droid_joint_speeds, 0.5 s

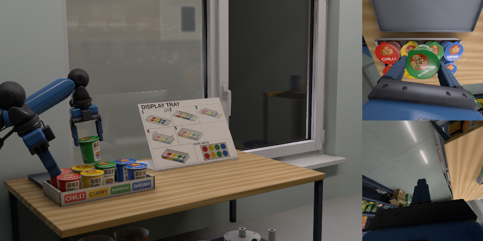R joints 15 -26 142 6 -91 -13, 346 -261 1023, 44 0 -90, 0 100 -1, 0. L joints 4 9 110 0 -112 -88, 492 243 1003, 12 1 -99, 99 11 12, 78. Torso joints 794. Base. Camera 290 -1612 1357, 28 95 -16, 96 -29 -2

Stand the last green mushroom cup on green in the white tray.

[0.00, 0.00, 0.00, 0.00, 0.00, 0.00, 1.00, -0.21, 0.30, -0.43, 0.00, -0.01, -0.50, 0.19, 0.000, 0.000, 0.000, 0.000]
